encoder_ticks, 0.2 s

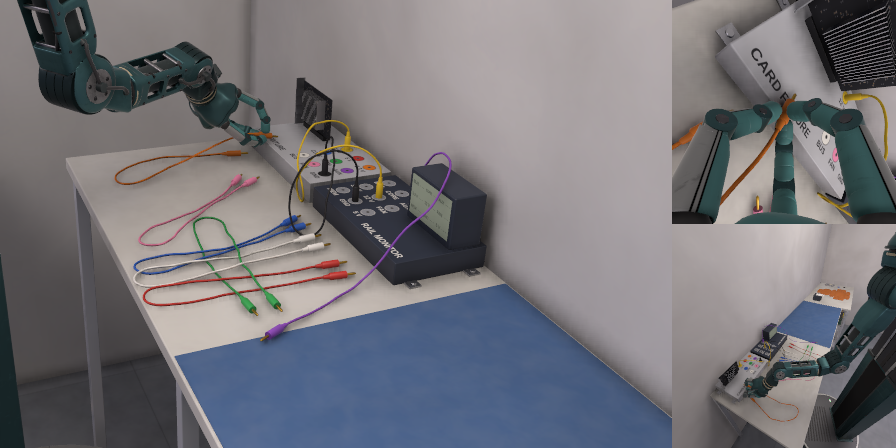R joints -8 7 83 19 -50 70, 589 39 54, 72 -33 -61, -8 -91 40, 7, tips 0 -11 152, 11 6 151, -10 6 152. Torso joints 779. Base. Camera -589 -1072 677, 71 54 -45, 63 -77 6
1952,2132,2990,2260,1479,2842,7,0,-11,152,11,6,151,-10,6,152,779,0,0,2048

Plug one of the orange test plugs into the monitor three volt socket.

1952,2128,3042,2247,1433,2857,0,0,2,144,-5,-3,141,8,-4,141,779,0,0,2048
